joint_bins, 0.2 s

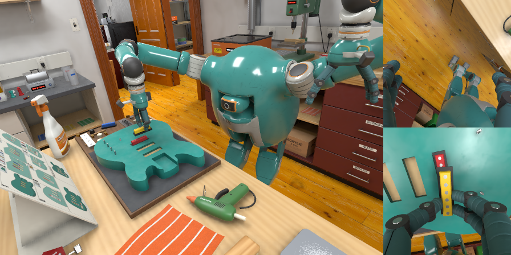R joints 128 81 -91 115 -71 88 -10, 449 -240 979, -1 -5 -100, -38 -93 5, 9, tips 0 -13 145, 12 13 147, -12 13 146. L joints 84 124 -23 119 -47 110 -23, 287 380 1134, 0 1 -100, 50 -87 -1, 126, tips 0 75 145, 12 -74 147, -12 -74 147. Torso joints 405. Base. Camera 959 438 1397, -67 -57 -48, -60 79 -11

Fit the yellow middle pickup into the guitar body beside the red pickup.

125 105 129 113 125 125 115 0 128 128 128 128 128 128 128 128 128 128 128 128 128 128 128 128 255 128 128 128 128 128 128 128 128 128 128 128 128 128
